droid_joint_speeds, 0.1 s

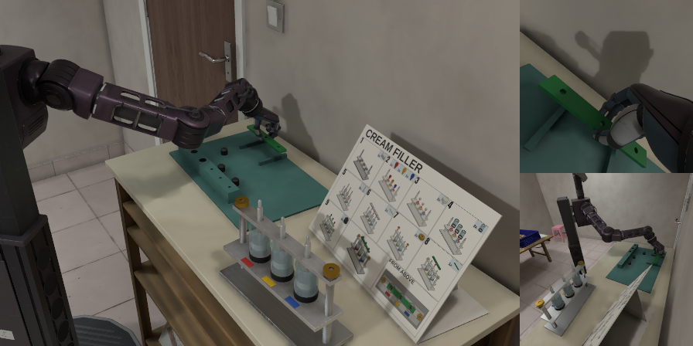R joints 19 65 -12 75 39 -64 46, 468 -572 63, 0 0 -100, 65 -76 0, 21, tips 13 23 104, 20 56 105, 5 56 105, -8 34 51, -17 33 46. Torso joints 706. Base. Camera -1034 -862 862, 84 17 -52, 20 -98 -1

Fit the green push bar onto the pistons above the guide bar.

[0.40, 0.27, 0.07, 0.21, 0.42, -0.41, -0.51, 0.93, 0.000, 0.000, 0.000, 0.000, 0.000, 0.000, 0.000, 0.000, 0.000, -0.002, -0.001, -0.014, 0.000, 0.000, 0.000, -0.001, 0.000, 0.000, 0.00]
